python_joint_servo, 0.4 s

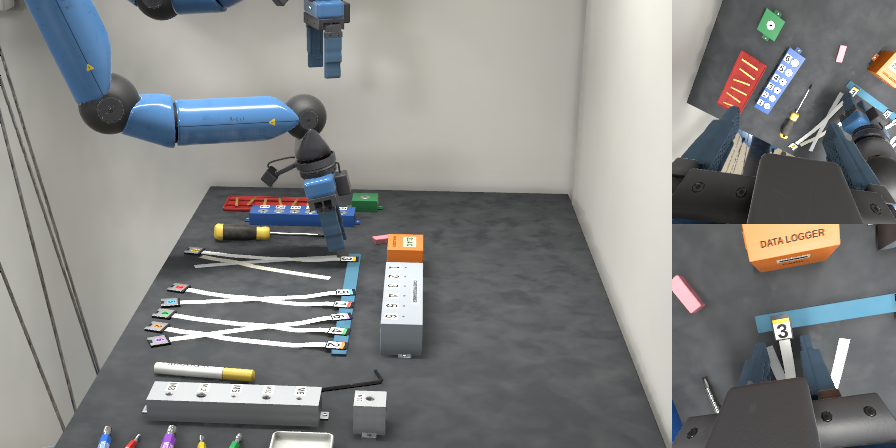R joints 5 13 76 -4 -76 17, 566 -271 44, 22 -9 -97, -36 -93 0, 36. L joints -28 48 67 0 -115 28, 610 -62 303, 0 0 -100, 0 -100 0, 94. Torso joints 831. Camera 10 -2003 716, 29 90 -33, 95 -31 0
right.servo_j([0.083, 0.234, 1.330, -0.070, -1.330, 0.294])
right.gripper.move(0.036)
left.servo_j([-0.484, 0.835, 1.166, -0.001, -2.000, 0.484])
left.gripper.move(0.094)
torso.move(0.831)

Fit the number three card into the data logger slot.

right.servo_j([0.098, 0.324, 1.154, -0.039, -1.360, 0.282])
left.servo_j([-0.484, 0.834, 1.167, 0.000, -2.001, 0.484])
